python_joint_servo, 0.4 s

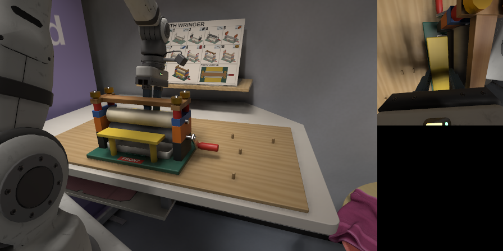R joints -24 19 111 1 64 -86, 440 173 113, -23 -8 -97, -91 -32 24, 44. Torso joints 380. Camera 41 -282 299, 73 58 -36, 62 -79 -2
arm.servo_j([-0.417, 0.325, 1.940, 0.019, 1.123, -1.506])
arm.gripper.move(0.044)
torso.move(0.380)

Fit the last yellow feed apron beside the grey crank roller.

arm.servo_j([-0.417, 0.354, 1.958, 0.019, 1.078, -1.507])
arm.gripper.move(0.059)
